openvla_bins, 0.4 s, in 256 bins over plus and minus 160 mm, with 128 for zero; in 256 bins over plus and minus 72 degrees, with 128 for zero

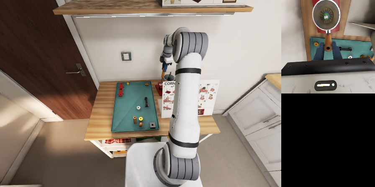R 190 -196 849, 0 65 76, 24 74 -63, 21. Base. Head -2 50. Camera 1638, 0 -65 -76

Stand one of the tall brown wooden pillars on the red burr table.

128 155 159 128 128 128 1 128 128 128 128 128
